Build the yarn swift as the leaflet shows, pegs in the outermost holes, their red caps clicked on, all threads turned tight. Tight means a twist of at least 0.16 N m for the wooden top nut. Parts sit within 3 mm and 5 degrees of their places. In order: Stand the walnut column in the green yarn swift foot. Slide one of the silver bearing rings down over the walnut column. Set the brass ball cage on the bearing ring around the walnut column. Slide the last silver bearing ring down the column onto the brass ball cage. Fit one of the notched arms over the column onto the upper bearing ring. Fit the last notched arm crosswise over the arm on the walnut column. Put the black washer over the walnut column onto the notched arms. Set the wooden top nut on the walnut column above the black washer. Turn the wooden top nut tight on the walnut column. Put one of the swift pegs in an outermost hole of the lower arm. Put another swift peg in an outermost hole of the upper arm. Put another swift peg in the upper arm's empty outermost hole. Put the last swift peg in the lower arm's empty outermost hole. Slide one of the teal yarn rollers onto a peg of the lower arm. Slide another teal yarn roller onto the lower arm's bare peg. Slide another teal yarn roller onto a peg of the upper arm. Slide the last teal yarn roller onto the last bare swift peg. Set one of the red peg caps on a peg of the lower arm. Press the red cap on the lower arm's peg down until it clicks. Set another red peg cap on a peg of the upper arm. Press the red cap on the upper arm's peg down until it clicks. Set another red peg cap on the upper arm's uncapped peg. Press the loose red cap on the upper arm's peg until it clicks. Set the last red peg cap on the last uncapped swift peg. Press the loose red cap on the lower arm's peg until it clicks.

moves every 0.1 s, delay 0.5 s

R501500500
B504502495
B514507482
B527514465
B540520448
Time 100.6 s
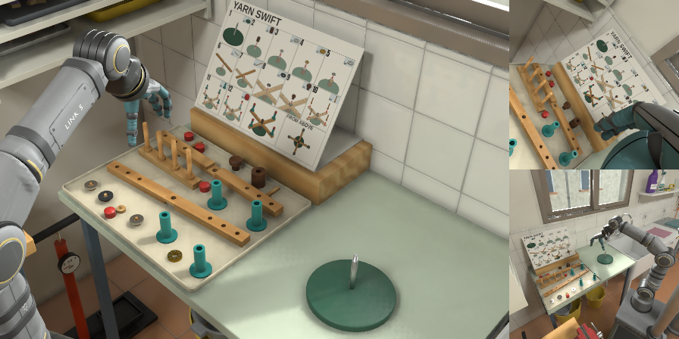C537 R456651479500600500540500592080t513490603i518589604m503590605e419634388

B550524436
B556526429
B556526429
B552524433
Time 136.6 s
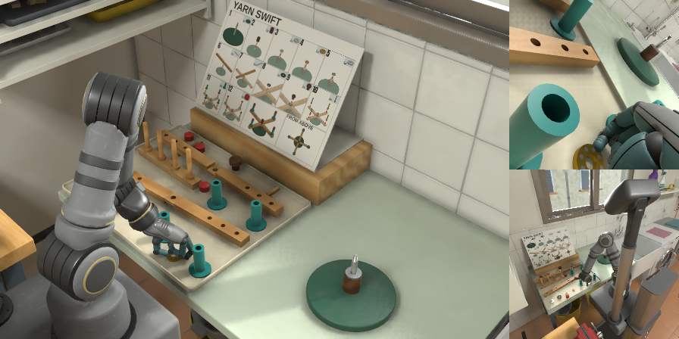C537 R458747495500600500597500474016t513517591i515555591m505537554e447631465

R509440500
R516432499
R523429499
R533432498
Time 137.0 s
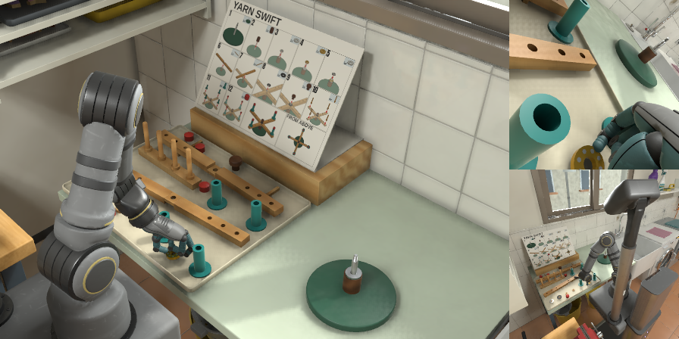C537 R459743495500600500597500474016t514517591i515555592m505538553e444628459

R542437497
R553446495
R562455493
R569467490500500500500
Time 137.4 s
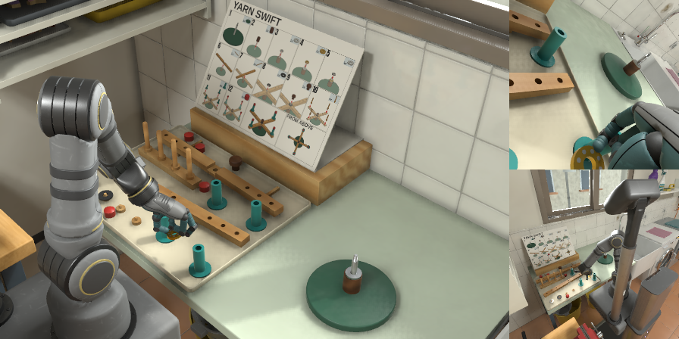C537 R461725495500600500597500474016t514517591i515555592m505538553e429622442

R574477488
R576487484
R577495481
R576502478
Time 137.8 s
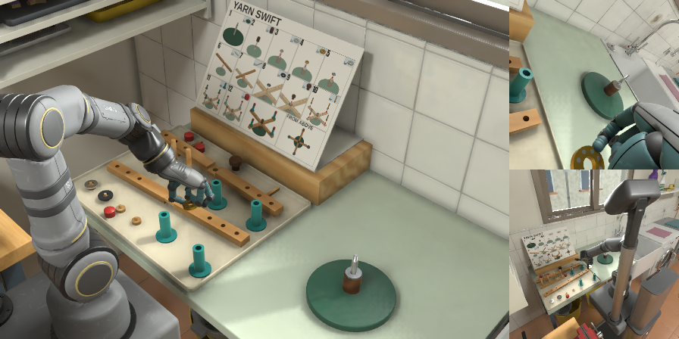C537 R474706494500600501597501474016t514517591i515555592m505538553e422622434

R575507476
R574512474500500500500
R572516472
R570520469
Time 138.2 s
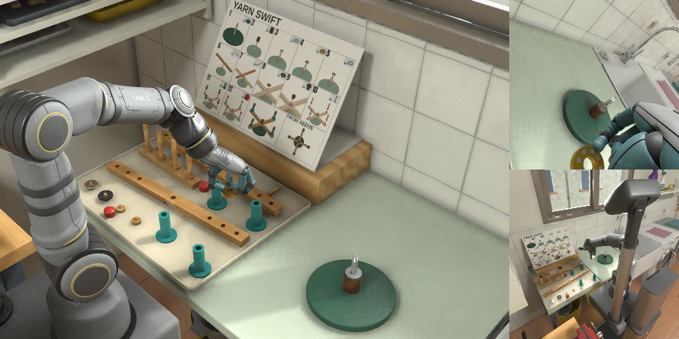C537 R496698491499600501596501474016t514517591i515555592m505538553e428622437

R568524468
R564527467
R558530469
R547529474
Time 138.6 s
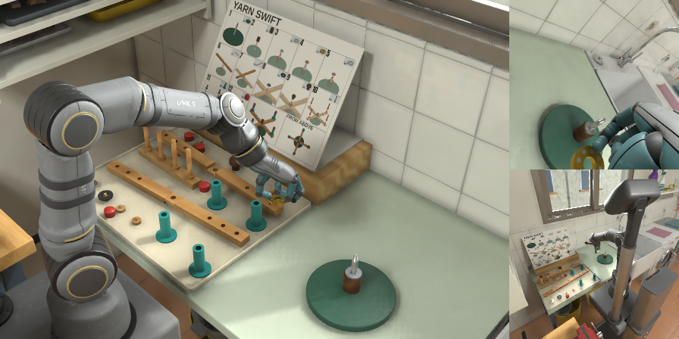C537 R519700484499600501596501474016t514517591i515555592m505538553e440623442

R534526480
R520518488
R510510494
hold
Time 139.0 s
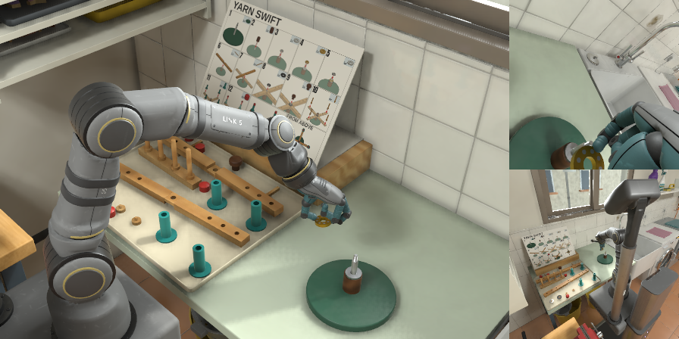C537 R539707474498600501596502474016t514517591i515555592m505538553e454627444

hold
hold
hold
hold
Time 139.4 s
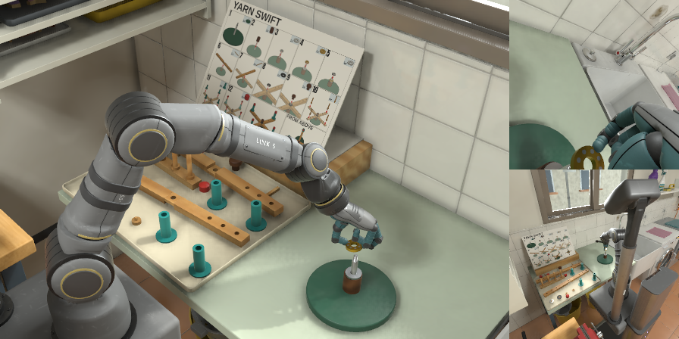C537 R550714468499600500596501474016t514517591i515555592m505538553e461630445

hold
R499500501
hold
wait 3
R501502499502500503500
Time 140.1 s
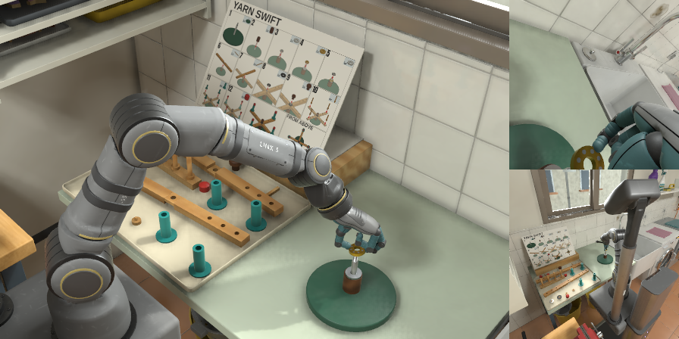C537 R550715468499600501596501474016t514517591i515555592m505538553e461630445

R501503499504500505500
R502505498506500508500
R502505498506500508500
R501508499505500506500
R501510499
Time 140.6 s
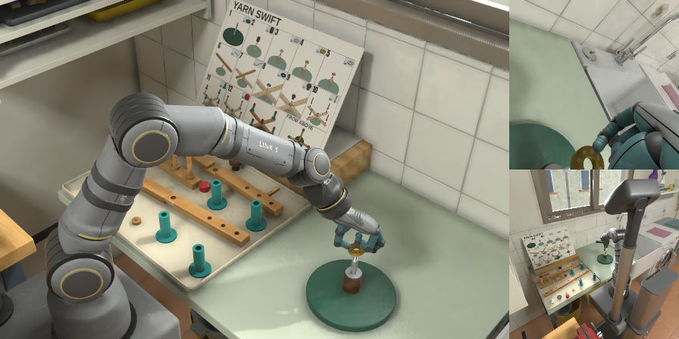C537 R550715468499600501597501474016t514517591i515555592m505538553e461630445

R500513501503500501500
R500514500503500500500
R500511500503500499500
R500508499504500499500
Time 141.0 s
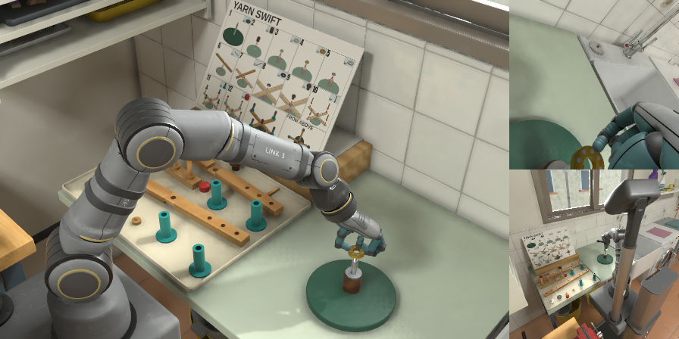C537 R550717468491599507596510474016t514517591i515555592m505538553e464631443

R501505499504500499500
R501505498504501499500
R500507499505501499500
R500510499507501498500
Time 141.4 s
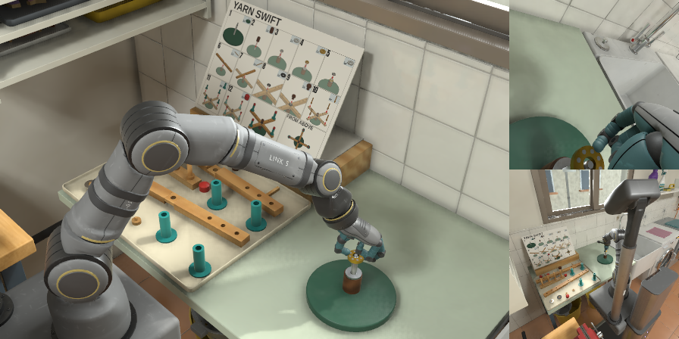C537 R550721468490599510596512475016t514517591i515555592m505538553e465632443

R500514499507501498500
R500516499507501498500
R500516500
R500514500i501495499
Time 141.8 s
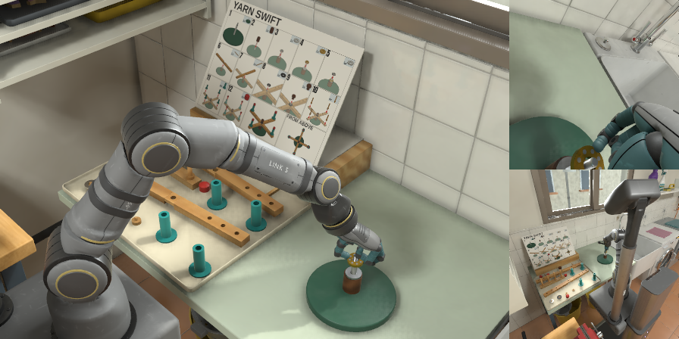C537 R550722468491599514596512475016t514517591i515555592m505538553e466632442

Rt499501500i500498500
Rt500499500i500501500
Rt500498500
Rt500497500i500502500
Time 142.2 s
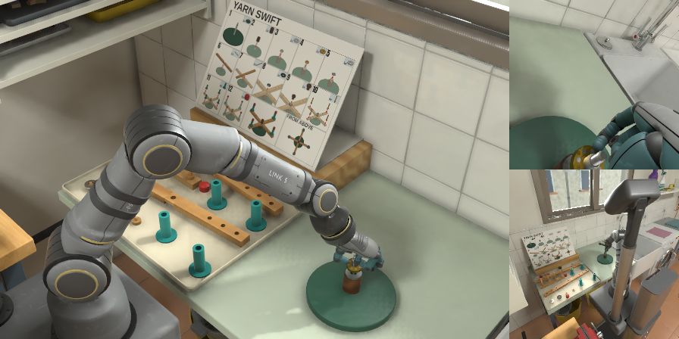C537 R550727468493598521596512474016t514517591i515555592m505538553e467633441

Rt500497500i500503500
R501499500t498495500i499509500m500499504
Rt500498499m500500505
Rt500500499m500500505
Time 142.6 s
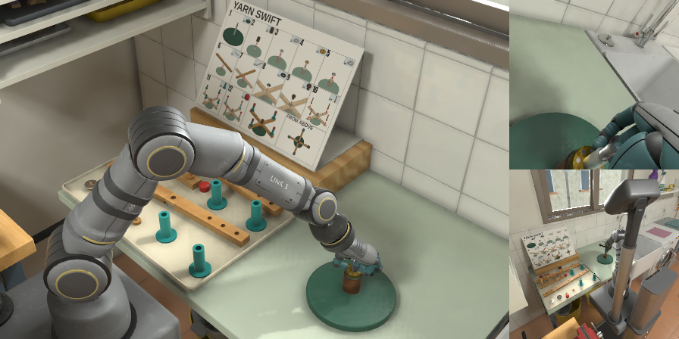C537 R550729468494597522596512474017t514516592i515555592m505538553e468634442

R500499500m500500505
R500495500m500500504
R500488500m500499504
R500479500
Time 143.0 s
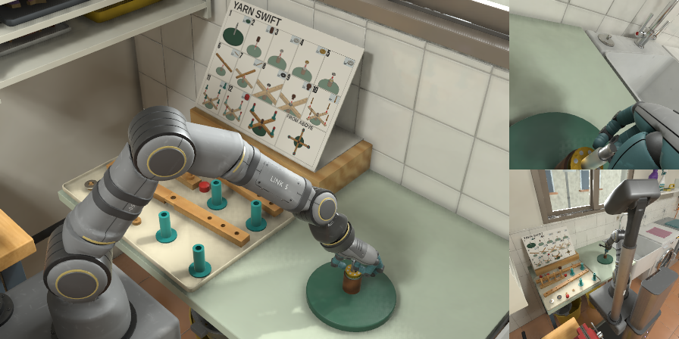C537 R550729468494597522596512474025t513512591i514563592m505537556e468634442

R500471500e489492490
R500464501
R500461500
R500469500
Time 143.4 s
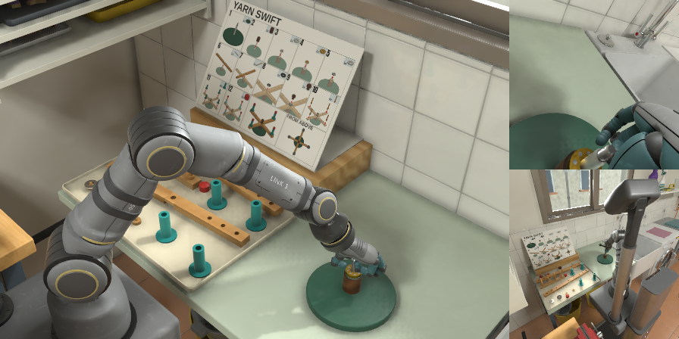C537 R550728468494597522596512474025t514513591i514565592m505537561e467633442

R500481500
R500492500
hold
hold
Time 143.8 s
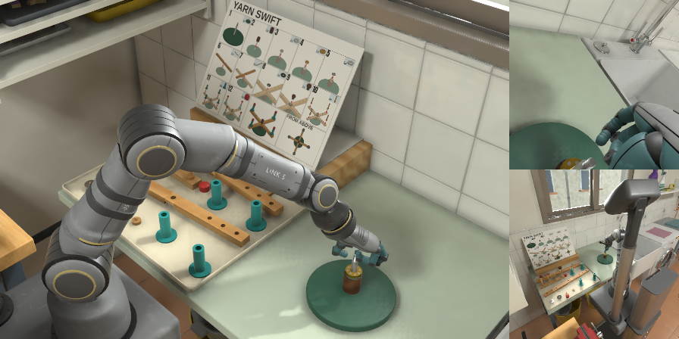C537 R550718468494597522596512474024t514513591i514565592m505536562e463631439

hold
hold
Rt500499503i499503504m500500504
Rt501493510i500511511m499504519
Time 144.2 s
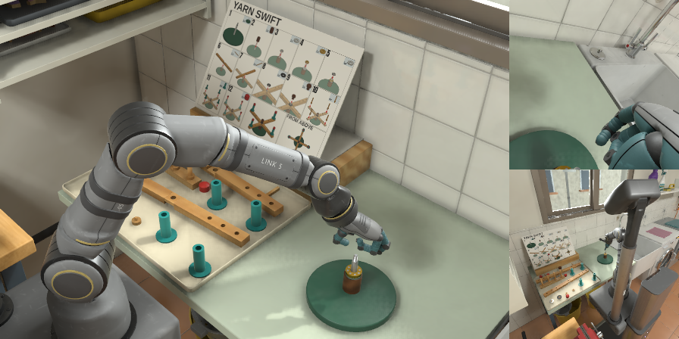C537 R550713468494597522596512474024t514513591i514565592m505536562e461630438

Rt501484513i502519512m498524537
Rt500480510i504520508m499544538
Rt500483504i504512502m499545524
Rt498490500i503505500m500534508
Rm500518500
hold
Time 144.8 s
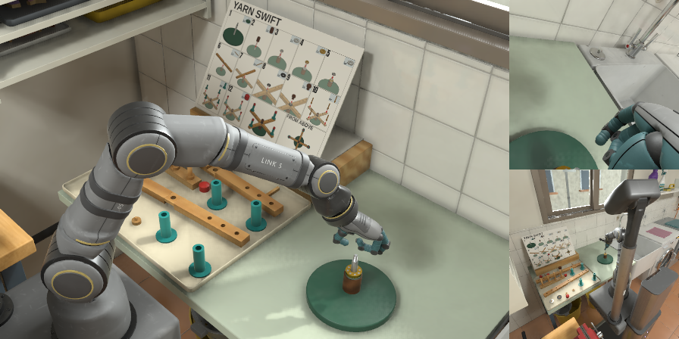C537 R550713468494597522596512474032t514510597i513572600m504537573e461630438

hold
R496491506t500507501i500498501m500497500
R491482513500499500500t500512501i500492501m500491500
R480476527499497500500t500515501i500489501m500488500
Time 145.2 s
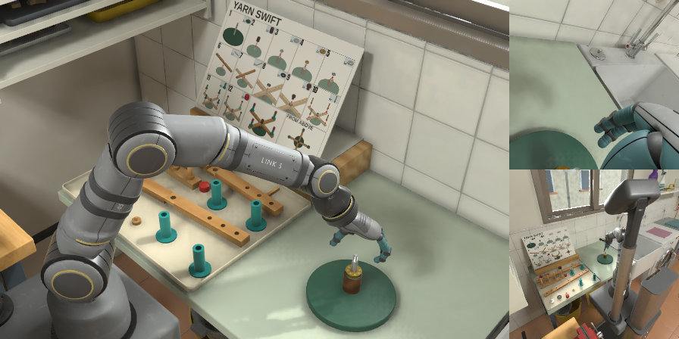C537 R550713468494597522596512474080t514491604i517589604m503584606e461630438

R469477539498495500500t500513500i500488500m500488500
R460482549498494499500t500511500i500489500m500488500
R455488554498492499500t500506500i500490500m500489500
R451494555498492499500t500504500i500495500m500495500
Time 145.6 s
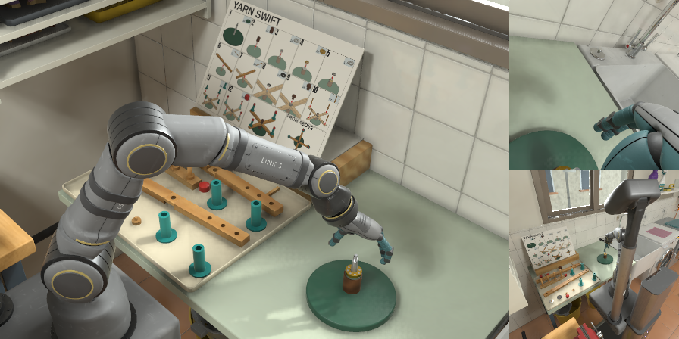C537 R550712469494597522596512474080t513493604i518588605m504588605e460629438

R449498554497491499500i500496500m500496500
R447501553497491499500t500505500i500499500m500501500
R445503551497491499500t500501500i500498500m500499500
R444505550498491499500t500503500i500497500m500498500
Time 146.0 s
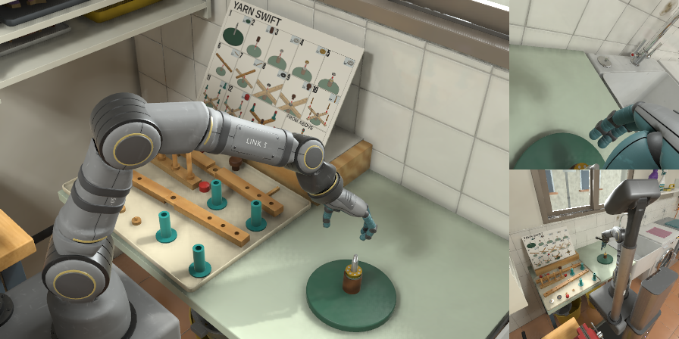C537 R540706480493598520597511479052t513508605i518573605m504573605e453626441

R443506548498491499500t500498500i500499500m500499500
R442508547498491499500
R441508546497492499500
R440509544497492499500
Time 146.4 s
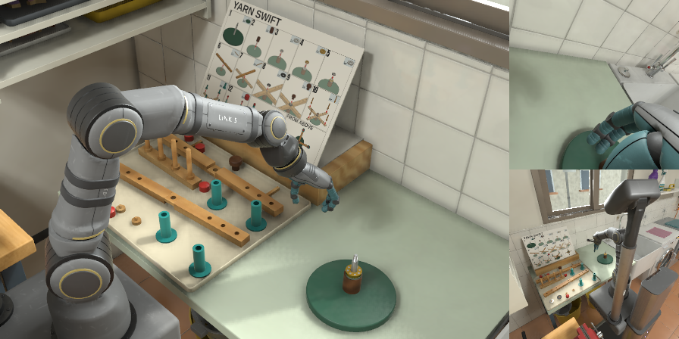C537 R525705496493598516599509488044t513512605i518568605m504569605e446624444

R439510542497492499500
R438510540498491499500e502503514
R437511539498491499500
R436511537498491499500
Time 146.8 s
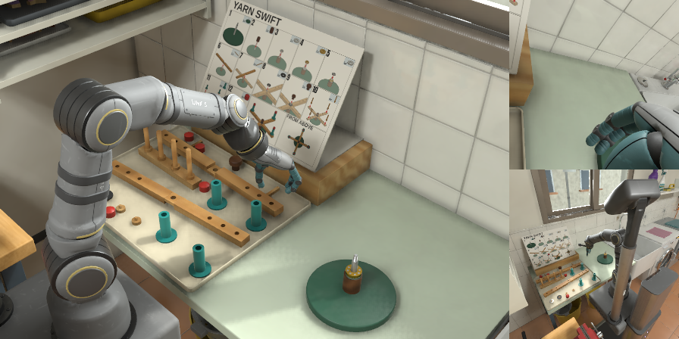C537 R507707511493599513600507497043t513512605i518567605m504568605e443624446

R435512536498491499500
R434512533498491499500
R434513532498491498500
R433513529498491498500
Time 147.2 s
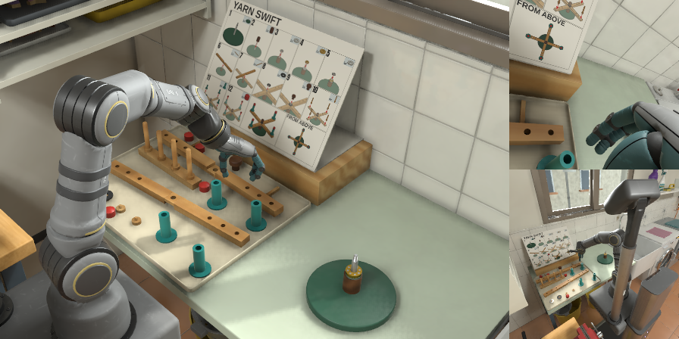C537 R488710524494599509600506505044t513511605i518567605m504568605e443625451

R432514528498491498500
R431515526498491499500
R431515525498491499500
R431516523499491498500e489522537
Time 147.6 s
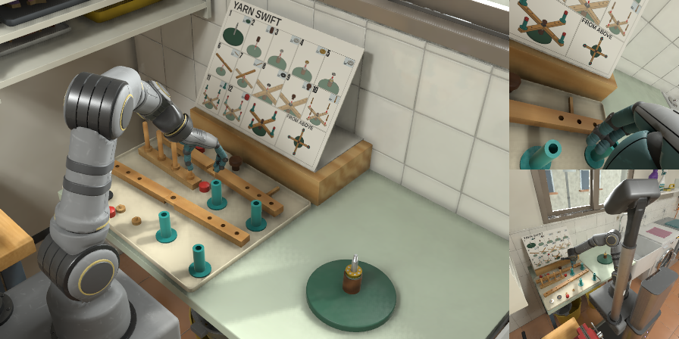C537 R468714535494600506599505515044t513511605i518567605m504568605e444627458

R430517520499492498500
R430518518499491498500
R430519516499491498500
R433521514499492498500
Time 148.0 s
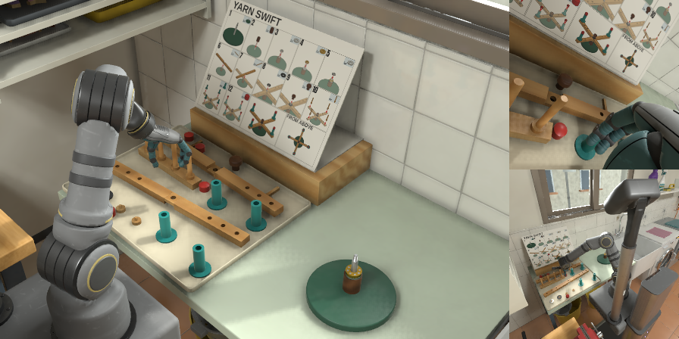C537 R447718543496600504597503524044t513511605i518567605m504568605e442632469

R437522512499493499500
R449521509
R462517506
R478511503500499500500
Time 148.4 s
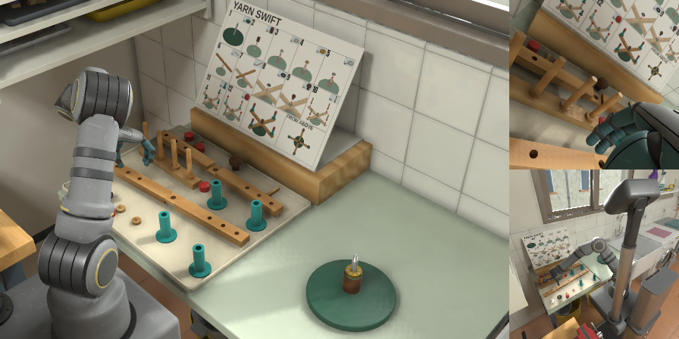C537 R425723550498600502594501533044t513511605i518567605m504568605e436639480

R489506501
hold
hold
hold
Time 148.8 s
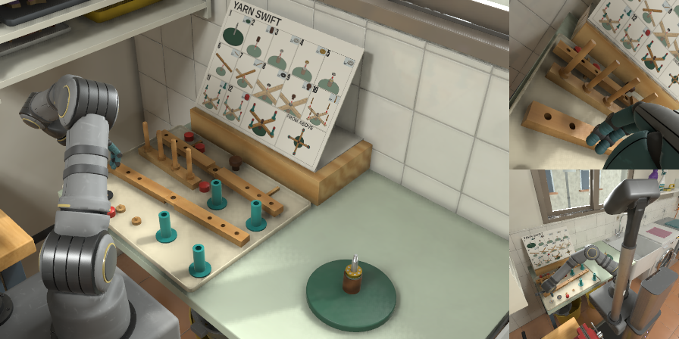C537 R406730554500600500592500539044t513511605i518567605m504568605e428648488

hold
hold
R502499499
R502498499
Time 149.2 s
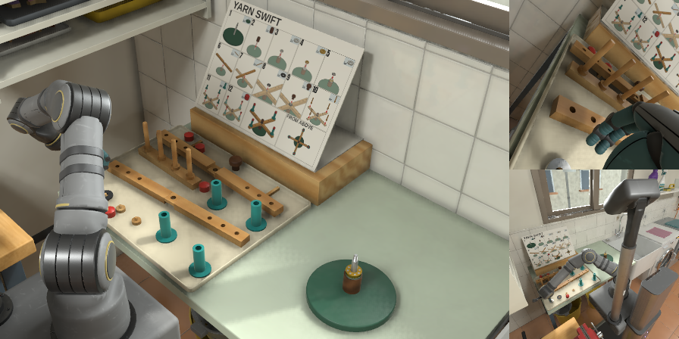C537 R402732554500600500592500540044t513511605i518567605m504568605e426650489

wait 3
R500507500
R499514501
R499522501e498514509
R500524501t500503500i500497500m500497500e498516510
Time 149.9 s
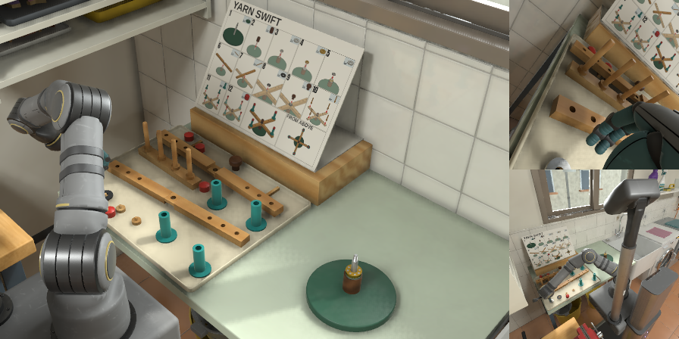C537 R402732554500600500592500540044t513511605i518567605m504568605e426649489

R501522501t500505500i500495500m500495500
R501518500i500495500
R501512500t500505500i500495500m500495500
Rt500504500i500494500m500495500
Rt500504500i500494500m500495500
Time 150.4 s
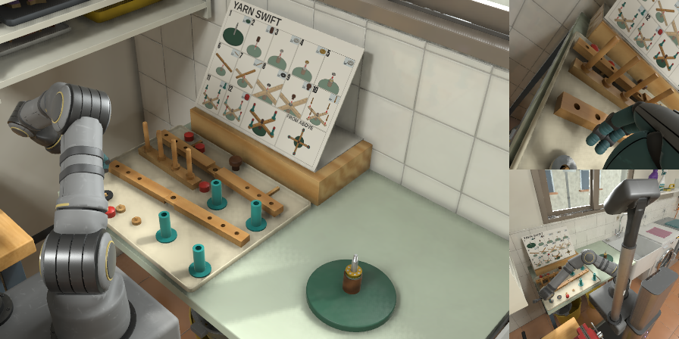C537 R402736554500600500592500540044t513511605i518567605m504568605e425652491

Rt500504500i500494500m500495500
Rt500502500i500499500m500495500
Rt500499500m500495500
Rm500497500
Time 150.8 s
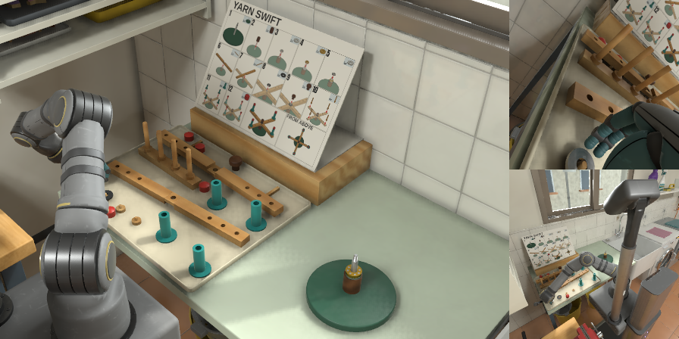C537 R402742554500600500592500540033t513516605i518561606m504562605e425655492

Rt500507499i500494499m500500499
Rt501513497i500491498m500499499
Rt501511498i500493498m500500499
R501498500t501511498i500492498m500498499
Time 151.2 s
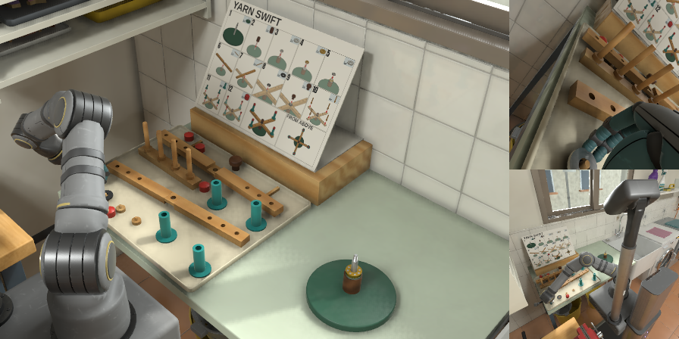C537 R402742554500600500592500540027t513518605i518558606m504557605e425655492

R501492500
R502486499i499492498
R511481498
R524479496
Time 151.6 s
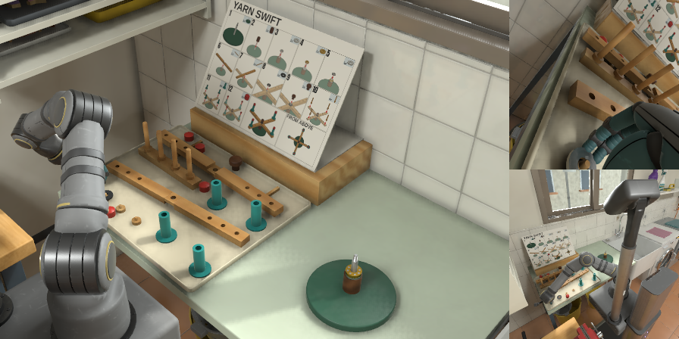C537 R402742554500600500592500540024t512519604i518557606m504556605e425655492

R542477493
R557476490
R568477486
R573478483t502512497i500490497e533468468
